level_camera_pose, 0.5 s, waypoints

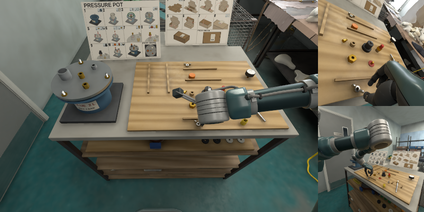R 171 472 305, 0 100 -1, 57 1 82, 6, tips 15 31 125, 15 62 126, 6 44 75, -10 40 66, -22 39 60. Base. Head 0 52. Camera 539, 0 79 62, 100 0 0
R543618326500600499557501582006t500500500i500500500m500500500r500500500l500500500 B500500500 E500500

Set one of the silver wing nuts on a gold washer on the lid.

R542627326500600499559500581006t500499500i500501500m500500499
